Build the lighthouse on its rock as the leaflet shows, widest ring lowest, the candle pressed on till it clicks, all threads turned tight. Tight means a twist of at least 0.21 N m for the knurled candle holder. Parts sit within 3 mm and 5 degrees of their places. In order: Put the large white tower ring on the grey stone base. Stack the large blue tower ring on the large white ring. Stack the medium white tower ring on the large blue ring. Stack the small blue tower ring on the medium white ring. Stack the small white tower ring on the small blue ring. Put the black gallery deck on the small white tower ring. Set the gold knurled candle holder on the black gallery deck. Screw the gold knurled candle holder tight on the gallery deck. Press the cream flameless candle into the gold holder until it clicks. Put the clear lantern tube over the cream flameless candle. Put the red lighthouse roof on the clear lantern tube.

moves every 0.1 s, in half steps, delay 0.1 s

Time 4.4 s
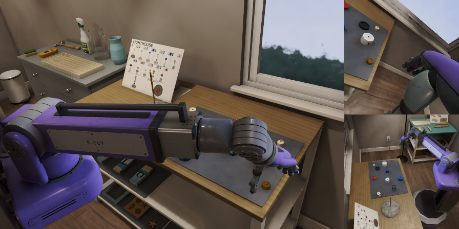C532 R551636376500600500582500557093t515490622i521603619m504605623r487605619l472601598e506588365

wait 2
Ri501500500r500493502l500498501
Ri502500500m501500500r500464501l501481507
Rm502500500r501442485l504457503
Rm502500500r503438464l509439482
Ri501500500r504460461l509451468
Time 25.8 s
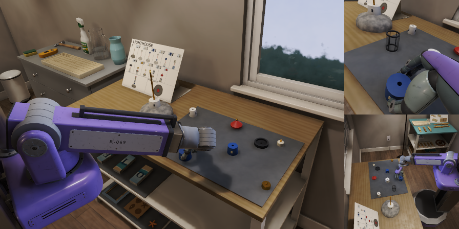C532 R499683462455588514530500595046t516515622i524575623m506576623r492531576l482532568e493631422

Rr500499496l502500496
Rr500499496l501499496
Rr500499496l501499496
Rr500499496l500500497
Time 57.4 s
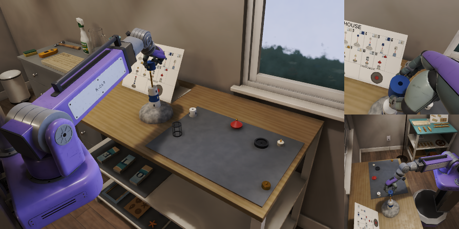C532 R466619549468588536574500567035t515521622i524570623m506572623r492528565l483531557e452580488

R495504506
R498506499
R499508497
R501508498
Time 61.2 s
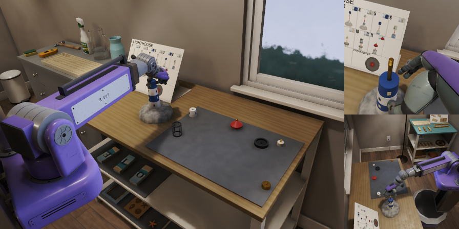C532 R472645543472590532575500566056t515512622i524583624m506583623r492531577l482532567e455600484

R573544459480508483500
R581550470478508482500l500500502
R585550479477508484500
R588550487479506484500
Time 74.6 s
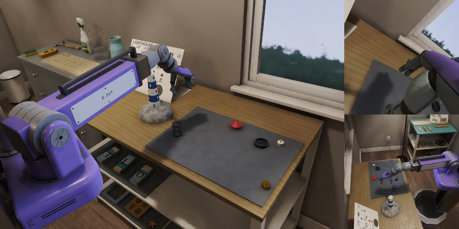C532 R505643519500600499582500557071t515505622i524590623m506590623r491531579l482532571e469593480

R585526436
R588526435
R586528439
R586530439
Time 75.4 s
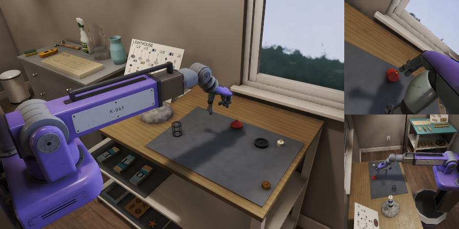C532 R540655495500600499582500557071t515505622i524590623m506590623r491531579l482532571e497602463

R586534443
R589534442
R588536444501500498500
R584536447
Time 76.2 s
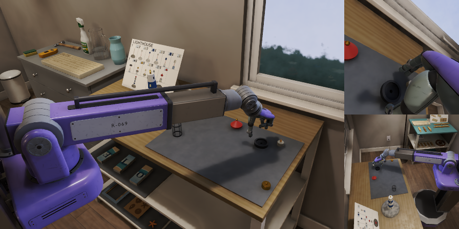C532 R576671472500600500582500557071t515505622i524590623m506590623r491531579l482532571e530616446

R534520477
R521516486500500500500
hold
R501500498
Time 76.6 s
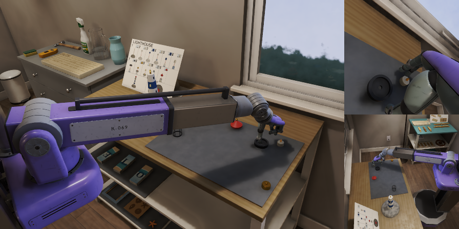C532 R583675468500600500582500557071t515505622i524590623m506590623r491531579l482532571e539620442

hold
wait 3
R498496499
hold
hold
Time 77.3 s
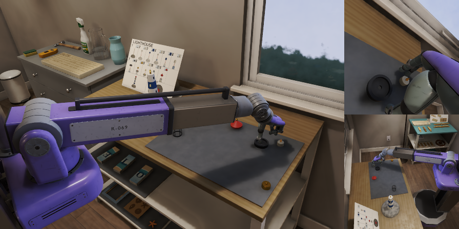C532 R583675468500600500582500557071t515505622i524590623m506590623r491531579l482532571e539620442

hold
R491510509t500502500i500498500m500498500
R485524517500502500500t500505500r500500499l500501500
R481534519t500502500i500499500
R485538517t500503500i500498500m500498500
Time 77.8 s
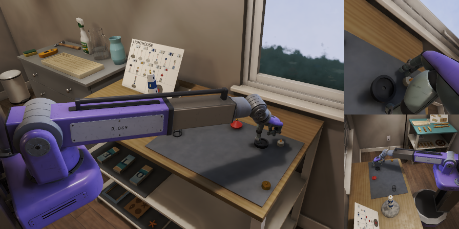C532 R581678471500600500582500557066t515507622i524588623m506589623r491531578l482532570e536624445

R491532509t500499500i500499500m501500500
R496520503
Ri500501500
R498502499
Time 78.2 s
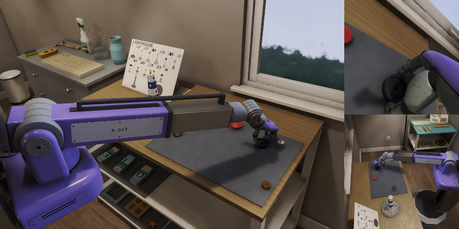C532 R579685473500600500582500557066t515507622i523587623m507588623r491531578l482533570e536629446

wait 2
Rt500502500i500497500m499498500
Rt500505500i500494500m499495500
Rt500505500i500494500
Ri500494500m500495500
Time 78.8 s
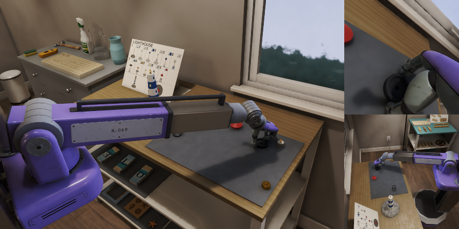C532 R579685473500600500582500557060t515509622i524584623m506585623r491531578l482533570e535629446

Rt500502500i500494500m500495500
Rt500502500i500494500m500495500
Rt500498500i500499500m500495500
Rt500501500i500499500m501500500
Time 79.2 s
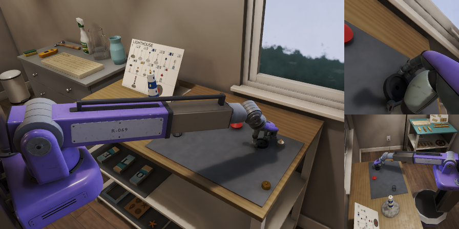C532 R579685473500600500582500557054t515510622i524579623m506580623r491531578l482533570e536629446

Rt500508499i500497500m500498499r500500498l501500499
Rt500515498i499493500m500496499r500499496l501499496
Rt501517497i499491499m500492498l502499496
Rt501515498r500499496l502499496
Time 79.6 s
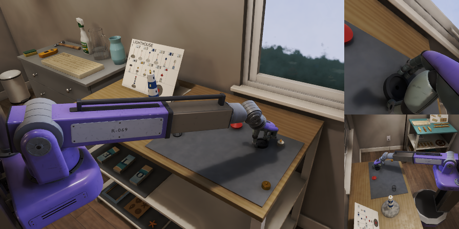C532 R579685473500600500582500557052t515513622i524580623m506580623r492530575l482532567e536629446

Ri499489499m500490498r500499496l502500496
Rt501515498r500499496l501499496
Rm500491499r500499496l501499496
R498496499t501516497m500492499r500499496l500499496
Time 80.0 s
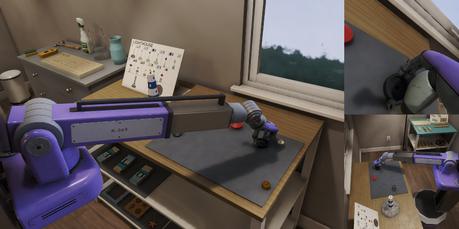C532 R579685473500600500582500557052t515512622i524579623m506579623r492529572l484531562e536629446

R489484503
R477470510r500499496l500500497
R454458523r500499496
R436452536
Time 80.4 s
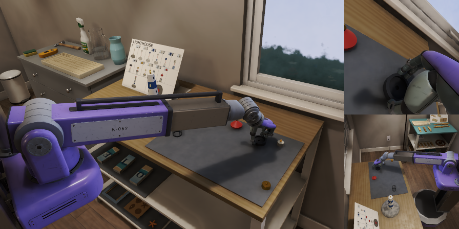C532 R574680476500600500582500557052t515513622i524579623m506580623r492528567l483530558e531624448

R425448544r500500497l500501499
R418448550
R418444550
R418444550r500501498
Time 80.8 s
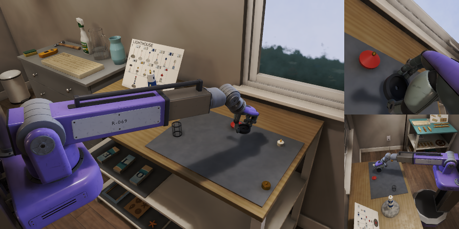C532 R558669486500600500582500557052t515513622i524579623m506580623r492528565l483531557e515615456

R420444549
R422444550
R422442550
R422442550
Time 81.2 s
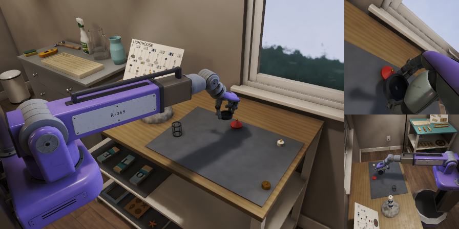C532 R543658495501600500583500556052t515513622i524579623m506580623r492529565l483531556e503607462

R422440550
R422442550
R424444551
R424442551
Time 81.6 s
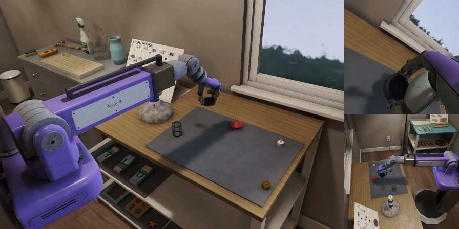C532 R524645508500600499583500556052t515513622i524579623m506580623r492529565l483531556e485595472

R423442552
R423444552
R421446551
R421448551
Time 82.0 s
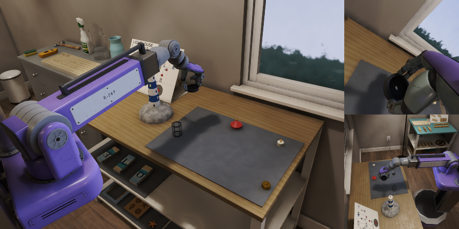C532 R508633519501600500583500556052t515513622i524579623m506580623r492529565l483531556e471585481

R420450553
R419452555
R418456554
R418464554
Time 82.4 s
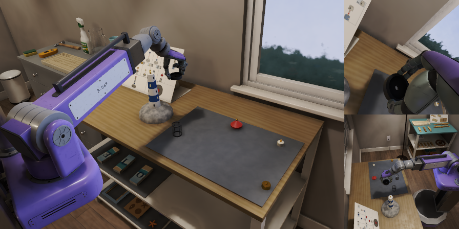C532 R490623532501600499583500556052t515513622i524579623m506580623r492529565l483531556e457577491

R418472554
R420480553
R429488546
R441498535
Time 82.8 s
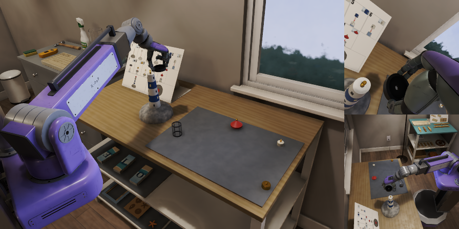C532 R473619543501600499583500557052t515513622i524579623m506580623r492529565l483531556e444574501

R458504525
R471504517
R485502508
hold
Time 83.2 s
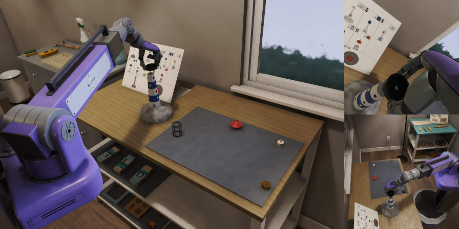C532 R466620547500600500582500557052t515513622i524579623m506580623r492529565l483531556e438574505

hold
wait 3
R502498496
hold
R502498496
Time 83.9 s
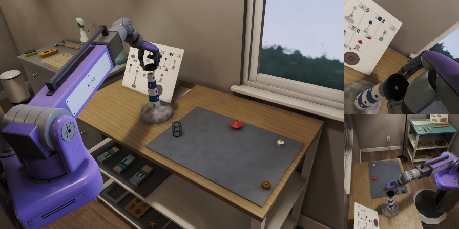C532 R467620547500600500582500557052t515513622i524579623m506580623r492529565l483531556e438574505

hold
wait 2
R497498501
R495498506
R494500508
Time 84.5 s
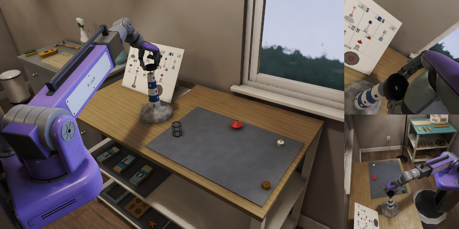C532 R466620548500600500582500557052t515513622i524579623m506580623r492529565l483531556e438574506

R495502506
R493504505
R493504505
R496506503
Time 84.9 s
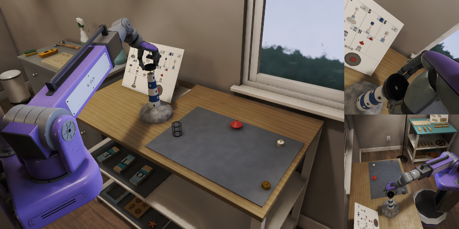C532 R465621549500600500582500557052t515513622i524579623m506580623r492529565l483531556e437575507

R501508498t502516497m499491498r500500498
R502510496
R499508497
R499508497
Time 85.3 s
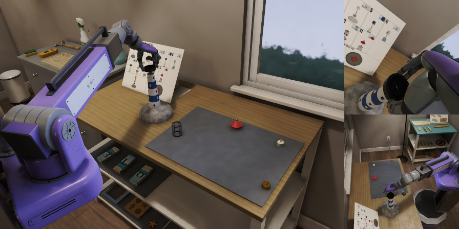C532 R465623550500600500582500557052t516513622i524579623m505579623r492529564l483531556e437577507

R501508498
R501510498
R501510498
R499510497
